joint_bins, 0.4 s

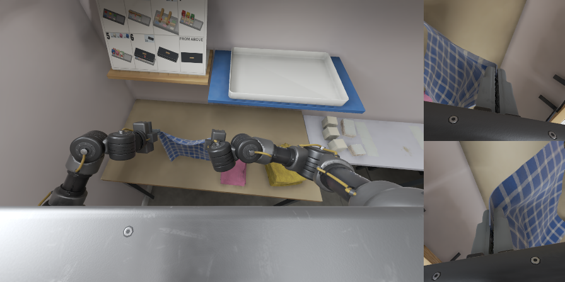R joints 39 15 -76 115 -32 -93 25, 470 -9 1029, 71 10 -69, -70 12 -70, 2. L joints 9 30 -13 127 -67 -64 5, 491 233 1047, 69 -18 -70, 71 0 70, 2. Torso joints 942. Base. Head 0 60. Camera 117 0 1620, 50 0 -87, 0 -100 0

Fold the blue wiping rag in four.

128 128 128 128 128 128 128 0 128 128 128 128 128 128 128 11 128 128 128 128 128 128
